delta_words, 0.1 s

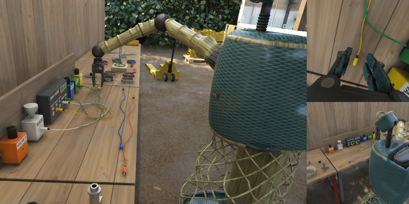R -356 520 1588, -1 100 2, -100 0 -9, 43. Base. Camera 575, 3 37 93, 100 -9 0

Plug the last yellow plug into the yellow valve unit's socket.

R left 1 down 14 near 1 close 21 B500500500
